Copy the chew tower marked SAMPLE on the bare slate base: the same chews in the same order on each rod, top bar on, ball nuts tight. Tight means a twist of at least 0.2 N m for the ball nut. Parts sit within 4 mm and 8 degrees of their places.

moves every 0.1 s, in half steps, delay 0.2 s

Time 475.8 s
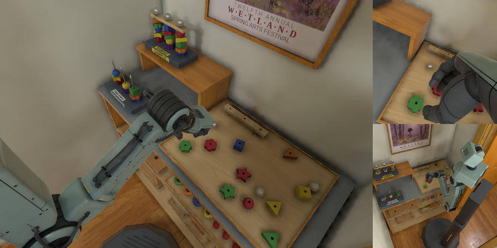C550 R504635348481597514581507559040t520527648i531586650m508586650r487548579e427615277

R570516420491506495500
R570516420493504495500
R570516418493504495500
R568516417491504495500
R568516417491504495500
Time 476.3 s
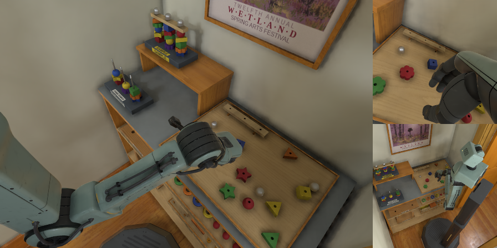C550 R523640325485599509583507555040t520527648i531586650m508586650r487548579e432616281

R568516417493504495500
R570516418493504495500
R570516420491504495500
R568516419491504495500
R568516417493504493500
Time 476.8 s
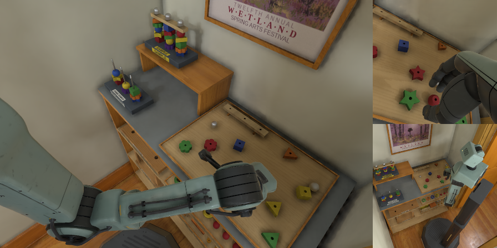C550 R542644302489599503586508551040t520527648i531586650m508586650r487548579e444616282

R568514421493504493500
R563514425493504495500
R549518441492504497500
R530526463494502497500
R516524482
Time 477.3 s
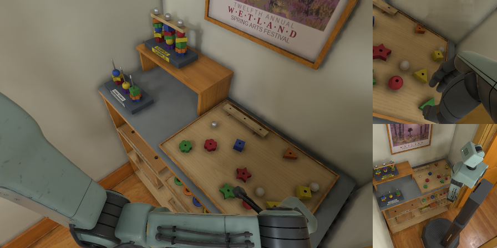C550 R559649281493600498587507548040t520527648i531586650m508586650r487548579e457614279

hold
hold
hold
hold
R500516502
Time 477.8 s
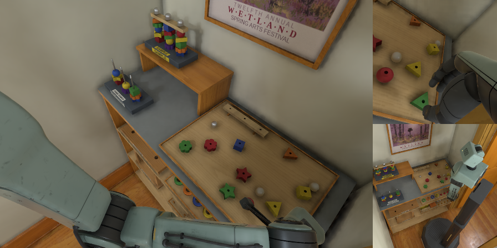C550 R561652279494600497588507548040t520527648i531586650m508586650r487548579e458613278

R500530502
R498538502
R498540500
R500536500
R500528500
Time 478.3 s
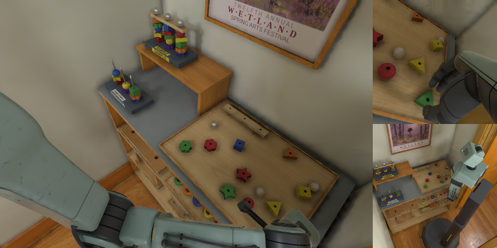C550 R560658279494600497588507548040t520527648i531586650m508586650r487548579e457614278

R500514500
R500504500
Ri500501500
hold
Rt500501500i500499500m500499500
Rt500504500i500496500m500496500
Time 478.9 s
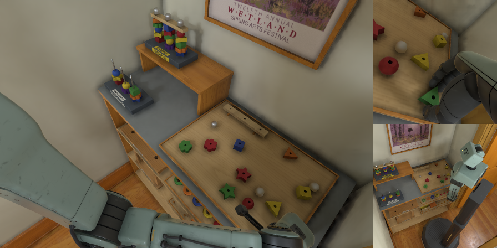C550 R560663279494600497588507548040t520527648i531585650m508586650r487548579e456614279

Rm500496500
Rt500504500i500496500m500496500
Rt500503500i500496500m500496500
Rt500503500i500496500m500496500
Rt500498500i500496500m500495500
Ri500501500m500495500
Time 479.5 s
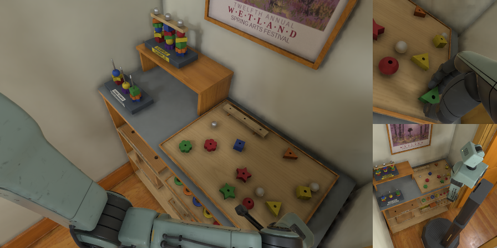C550 R561663279494600497588507548030t520531648i531580650m508580650r487548579e456614279

Rt500503500i499499500m500499500
Rt501515497i499496499m500497498r500500498
Rt501519495i499493498m500496497r500500496
Rt501517496i499491498m500494497
R500496500t501516496i499490497m500492497r500500496
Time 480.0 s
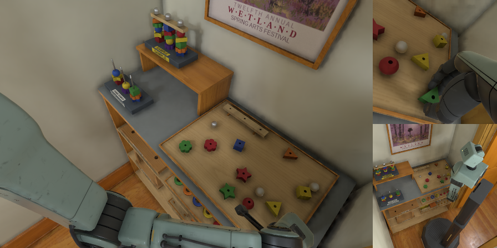C550 R560663279494600497588507548026t520534648i531579650m508578649r487548577e456614279

R498476502m500491497r500500497
R493456509500498500500t501516496r500500497
R476452531500494500500m500491497r500501497
R455456555500492500500t501519495i498490498m500490497r500501497
R441466572500492500500t501520494i498489497m500490496r500501497
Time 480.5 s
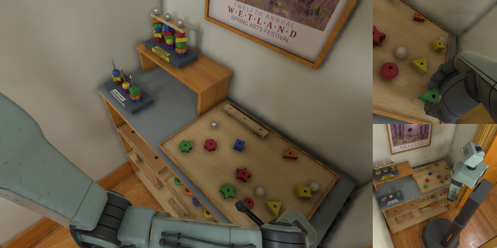C550 R558656282494600496587507549024t520534648i532578649m508577649r487549572e454614279

R436472581500490500500r500501497
R434476583502488502500
R434478583502488502500
R434478583502488502500t502520494r500502499
R434478583502488502500
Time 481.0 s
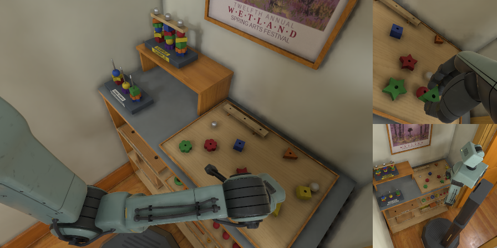C550 R541648304495600495582507557024t520535648i532578650m508577649r487550568e440616283

R434476583502488500500
R434476583502488500500
R434476583502488502500
R436478583502490502500
R436478583502490502500
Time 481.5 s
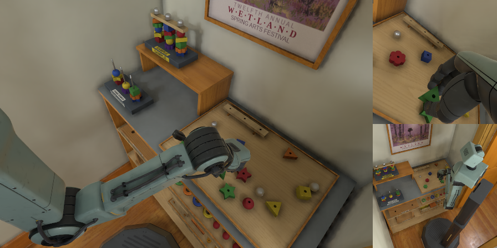C550 R522641327496600494575507566024t520535648i532578650m508577649r487552567e431616281

R434478583502488502500
R434476583502488502500
R434476583502488500500
R434476585502488500500
R434476585502488502500
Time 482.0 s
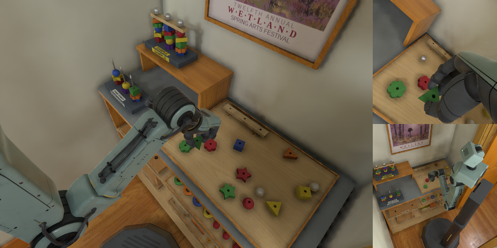C550 R506635347496600494568507573024t520535648i532578650m508577649r487552567e431616279

R436476583502488502500
R436476585502488502500
R434476585502488502500
R434476583502488502500
R434478583502488502500
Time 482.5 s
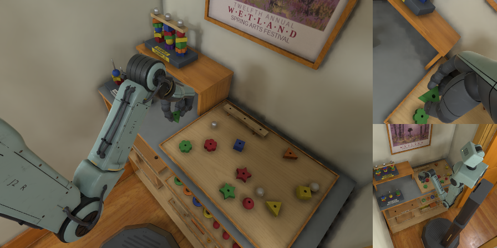C550 R488628370497600493560507580024t520535648i532578650m508577649r487552567e437616284

R434480585502488502500
R434482585502488502500
R434484585502488502500
R434486585502490500500
R434490585502488500500
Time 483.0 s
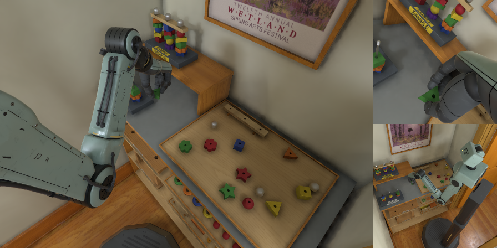C550 R469623393497600493551507586024t520535648i532578650m508577649r487552567e441614299

R434492585502488502500
R434494585502488502500
R434496585502488500500
R434498583502488500500
R438500579502490502500
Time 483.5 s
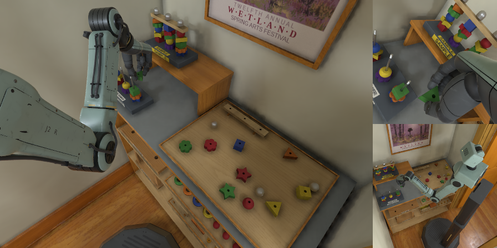C550 R449621419498600493540507591024t520535648i532578650m508577649r487552567e438608321

R443500572502490502500
R455500555502492500500
R471500541502494500500
R486500520
hold
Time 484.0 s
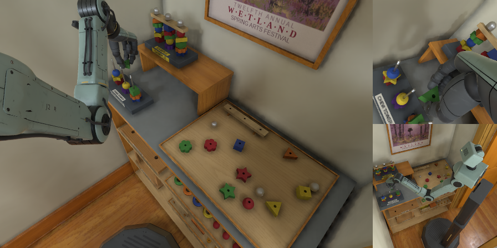C550 R436621435498600492533508594024t520535648i532578650m508577649r487552567e434602333

hold
hold
R485500504
R469502510
R469508508
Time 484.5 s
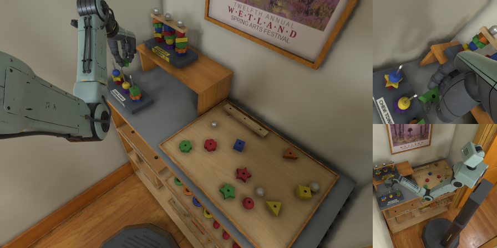C550 R434621437498600493532507594024t520535648i532578650m508577649r487552567e434601335

R479514506
R492516501
R498516500
R500516500500498500500
R500514500
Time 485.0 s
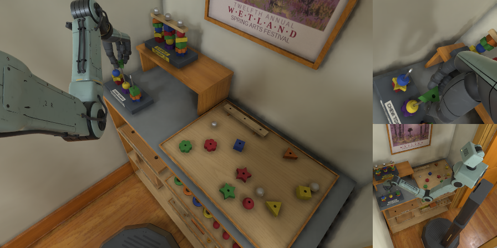C550 R428624439498600493532507594024t520535648i532578650m508577649r487552567e431601335

R500508500
hold
hold
R500522498
R500548500
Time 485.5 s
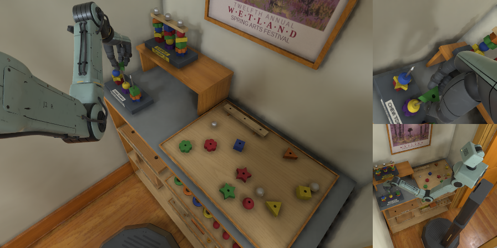C550 R428626439498600493531507595024t520535648i532578650m508577649r487552567e432602334

R500570500
R500574500
R500566500
R502548500
R502526498
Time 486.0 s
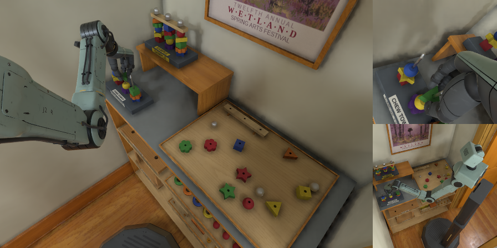C550 R428643439498600492531508595024t520535648i532578650m508577649r487552567e432604330

hold
R500500500
hold
Rt500516496i498492498m500493498
Rt500505499i499497499m500498499
Rt500499500i500501500m500501500
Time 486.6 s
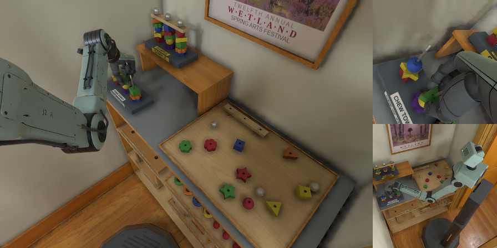C550 R429646438498600493531507595024t520535648i532578650m507577649r487552567e432605329

hold
Rt500499500i500501500m500501500
Ri500501500m500501500
Rt500497500i500503500m500503500
Rt500493500i499507500m501509500r500498503
Rt500489500i499512500m501513500r500497507
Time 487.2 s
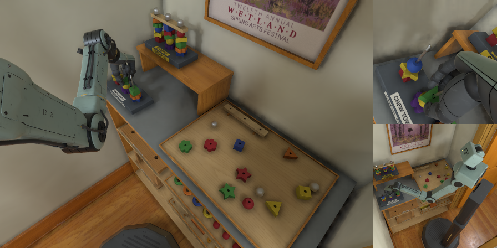C550 R429646439498600493531507595028t520532648i532580650m507579649r487552567e432605329

Rt500493500i499508500m501509500r500497508
Rm500503500r500498507
Ri500499500r500500505
Ri500499500r500500504
hold
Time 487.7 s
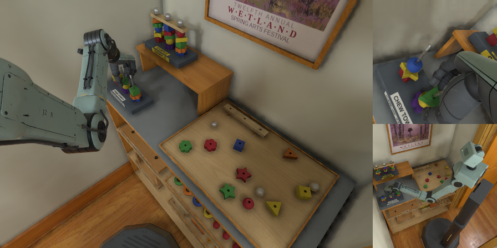C550 R429647439498600493531507595049t520522648i531591650m508590649r487548577e432605329

R500496500
R500476500
R500452500
R500426500
R504412496
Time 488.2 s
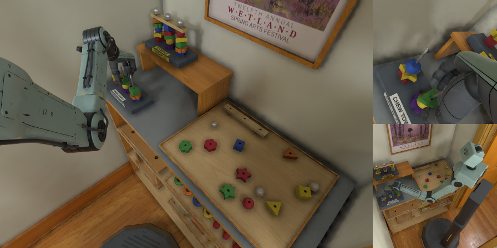C550 R429643439498600493531507595049t520522648i531590650m508590649r487548580e432605329

R523418478500502500500
R545440457
R565474441500502500500
R579504431500504500500
R583518427498504500500
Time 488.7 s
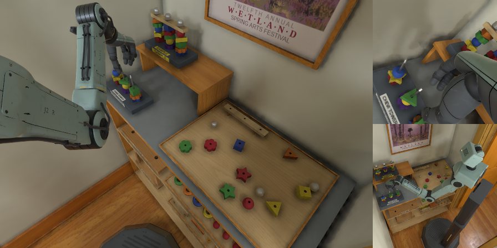C550 R437623431498600495532506594049t520522648i531590650m508590649r487548580e435605328

R579520429498504498500
R579520429500504498500
R579520429500504500500
R579518429500504500500
R579518429500504498500
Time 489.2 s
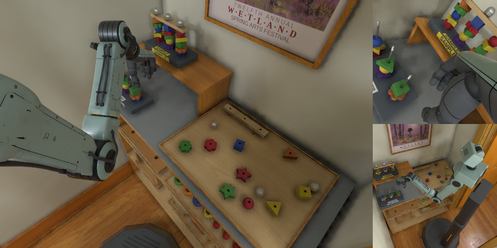C550 R459629411498600496536505593049t520522648i531590650m508590649r487548580e441612309

R579518429500504498500
R577518428500504498500
R579520429
R579520429498504498500
R579518429500506498500
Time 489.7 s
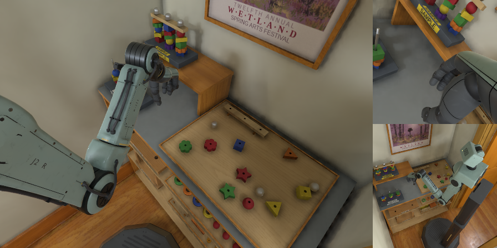C550 R479633393499600497539503592049t520522648i531590650m508590649r487548580e442615297

R579516431
R577518428500504498500
R577520428
R577520428500504500500
R579518431500504498500
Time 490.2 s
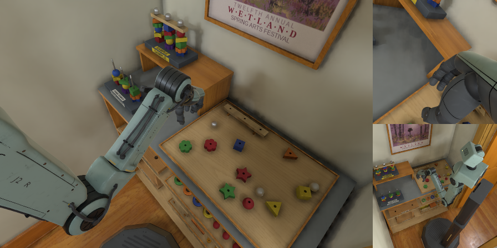C550 R503639371499600498542502591049t520522648i531590650m508590649r487548580e440616286

R579518431498504498500
R579518429498504498500
R579518429500504498500
R579516429500504498500
R579516429500504498500
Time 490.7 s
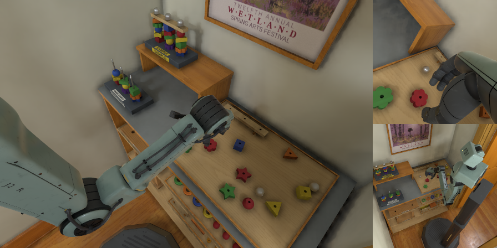C550 R525644351499600500545501589049t520522648i531590650m508590649r487548580e444616286

R577518430498506500500
R574518434498504498500
R565516441500504498500
R545522459
R525528479
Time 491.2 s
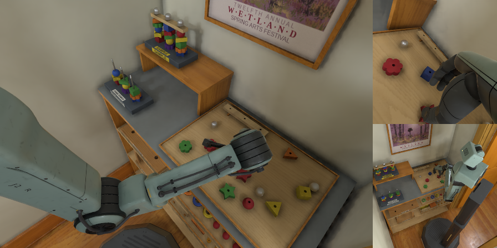C550 R544648334500600500548500588049t520522648i531590650m508590649r487548580e452614286

R507520493
R502506498
R500500500
hold
R500502500
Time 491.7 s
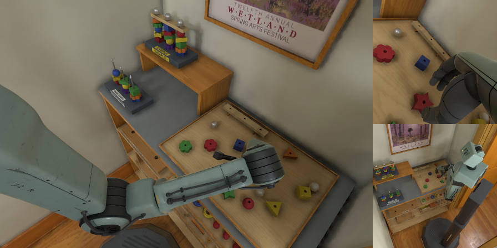C550 R549653329500600500549500587049t520522648i531590650m508590649r487548580e456614286

R500514500
R498526500
R498534500
R500538500
R500534500
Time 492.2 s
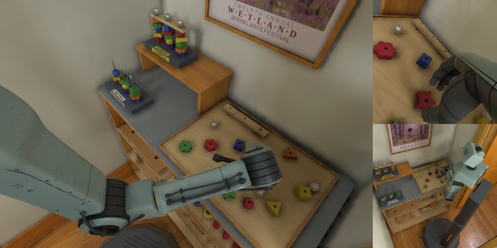C550 R549658329500600500549500587049t520522648i531590650m508590649r487548580e455614286

R498528500
hold
R500504500
hold
hold
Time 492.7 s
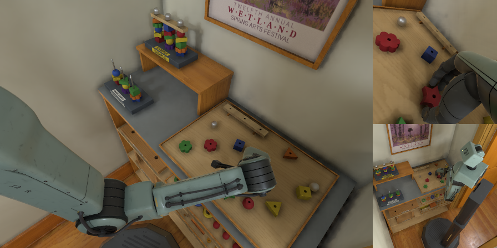C550 R549664329500600500549500587049t520522648i531590650m508590649r487548580e454614285

Rt499501500i500498500m500499500
Rt499504500i500495500m500496500
hold
Rt500504500i500495500m500496500
Rt500503500i500495500m500496500
Rt500503500i500495500m500496500
Rt500503500i500495500m500496500
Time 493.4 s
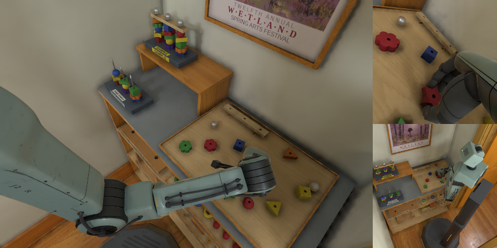C550 R549664329500600500549500587038t519527648i531583650m508585649r487548580e454614286

Rt500504500i500495500m500496500
Rt500499500i500495500m500496500
Ri500501500m500496500
Rm500495500
Rt501507499i499497499m500499499
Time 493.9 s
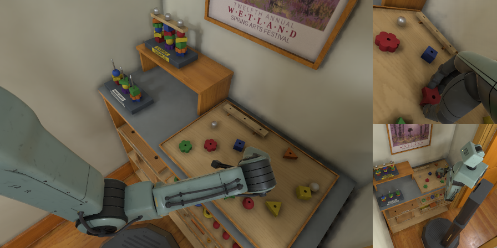C550 R549664329500600500549500587032t519528649i531578650m508580650r487548580e454614286

Rt501515497i499491498m500497498r500500497
Rt502519496i498489497m500496498r500500496
R500496502t501516497m500494498
R498476502m500493498r500500497
R493456507500498500500i499491498r500500497
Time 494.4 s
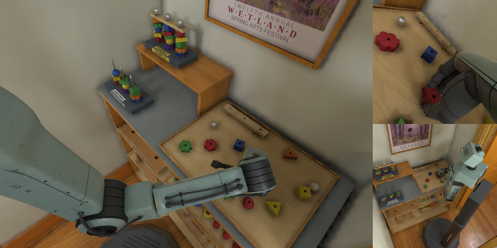C550 R549663329500600500549500587028t519531648i531577650m508579649r487548576e454614286

R475450525500496500500t502516496r500500497
R452454545500492500500t502518495i498490497m500492497r500501497
R437462559500490500500t502520495i498489497m500491497r500501497
R430468566500490500500t502521494i498488496m500491496r500501497
R427470570500488502500r500501497
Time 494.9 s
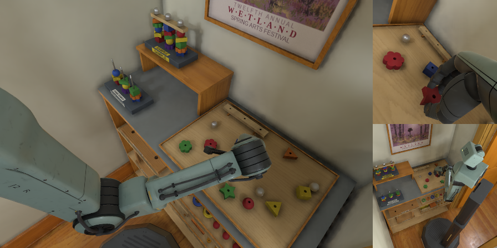C550 R540651338501600500545500589027t519532648i531576650m508578649r487549571e450615286

R428472568500488502500
R430472568502490502500
R429472570502490502500m500491497r500502499
R427470570502488500500
R427470570502488500500
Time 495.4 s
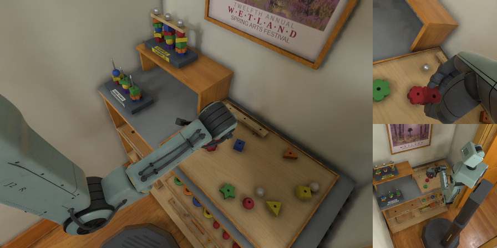C550 R522644355500600500536500593026t519532648i532576650m508578649r487550568e444615287

R427472570502488502500
R429472570502488502500
R430470568500488502500
R428470568502490502500
R427472570502490500500
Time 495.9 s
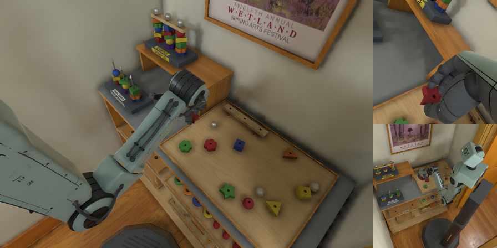C550 R500635377501600499525501597026t519532648i532576650m507578649r487552568e444615290

R429470570502488500500
R429470570502488502500
R429472570502488502500
R427474570500488502500
R427476570500490502500
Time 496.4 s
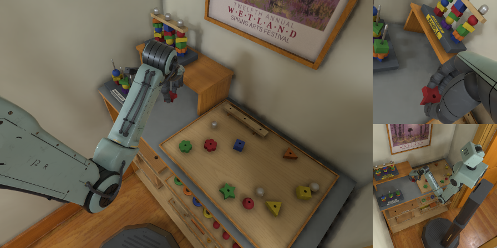C550 R479627396501600500514500599026t519532648i532576650m507578649r487552568e446614300

R427480570502490500500
R425482570502488500500
R425484572502488502500
R427488572502488502500
R427492572502488500500
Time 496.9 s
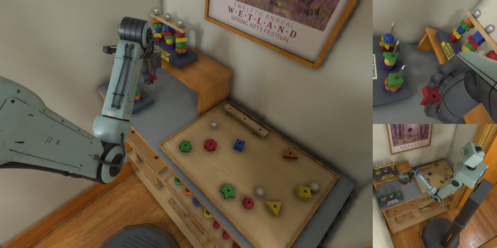C550 R459622416500600499504501600026t519532648i532576650m507578649r487552568e445610315

R425494572502488500500
R430498566502490500500
R439498559502490500500
R452498547502492502500t504520495
R468500532502496502500
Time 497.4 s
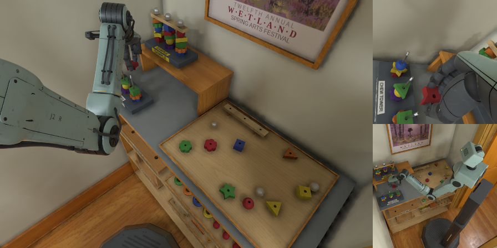C550 R439620435501600499493501600026t519532648i532576650m507578649r487552568e440604330

R486500516502498500500
R498500504
hold
hold
R484500498500498500500
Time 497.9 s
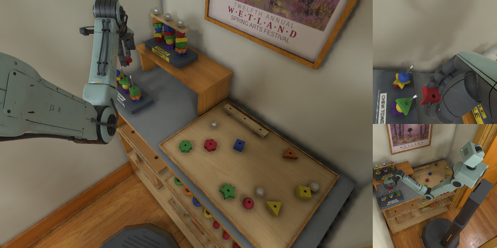C550 R434621439500600500491500600026t520532648i532576650m507578649r487552568e438602333

R468504498500496500500
R468510498
R478514497
R490516499
R498516500
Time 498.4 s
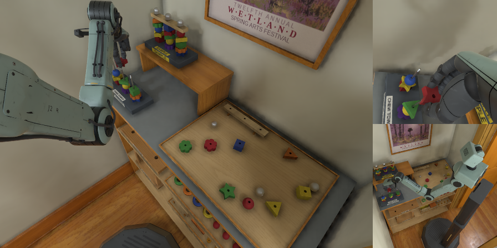C550 R428622439501600500489500599026t520532648i532576650m507578649r487552568e436603332

R500516498
R500516498500498500500
R500510500t502520494i497488496
hold
hold
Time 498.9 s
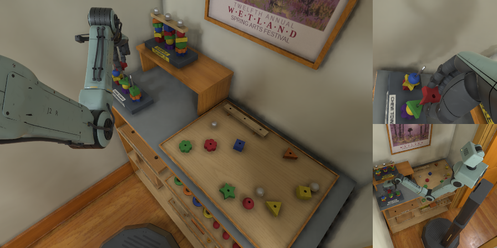C550 R428627439501600500488500599026t520532648i532576650m507578649r487552568e436604331

R500516500
R500538500
R500554500
R500558500
R500550500
